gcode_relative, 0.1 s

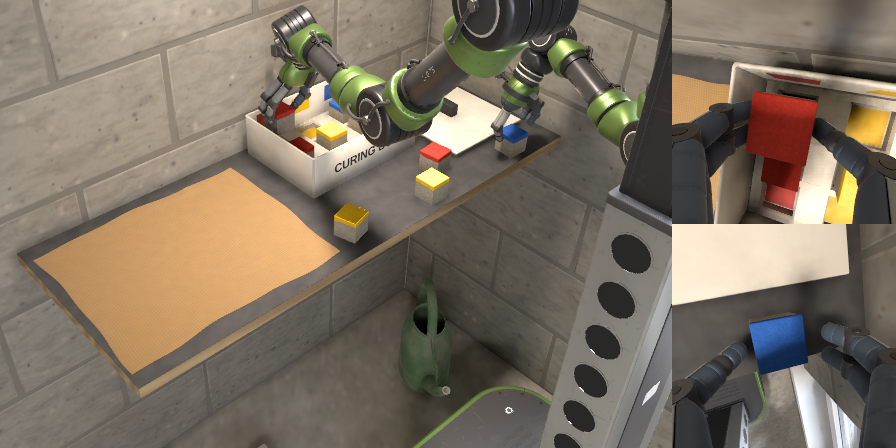R 391 -308 65, 18 -27 -94, -11 -96 26, 66, tips 0 -42 146, 12 41 146, -12 41 146. L 726 92 105, 30 26 -92, 8 -97 -25, 45, tips 0 31 144, 12 -31 146, -12 -31 146. Base. Camera -476 1037 1025, 57 -53 -63, -67 -74 1

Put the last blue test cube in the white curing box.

T1 G91 G1 X0.4 Y-0.4 Z-5.2 A0.0 B0.0 C0.0 S42.3
T2 G91 G1 X0.1 Y0.6 Z-10.7 A0.0 B0.0 C0.0 S30.4
